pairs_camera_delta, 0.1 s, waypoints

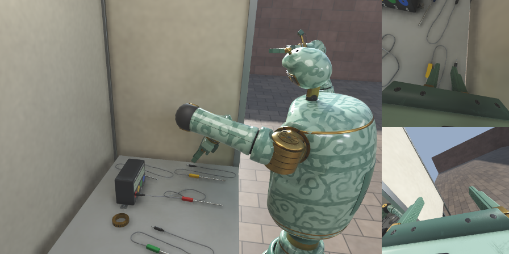R 408 -378 1492, -100 0 10, 9 -25 96, 110. L 20 136 1329, -56 71 44, 22 -38 90, 28. Base. Camera 735, 3 -91 -41

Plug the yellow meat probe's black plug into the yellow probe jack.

R: position x=+0 y=+0 z=+0 rotation rx=+0.0 ry=-0.1 rz=+0.0 | L: position x=+18 y=+1 z=+40 rotation rx=+0.0 ry=+0.8 rz=+0.2 | base forward=+0 left=+0 turn_left=+0.0
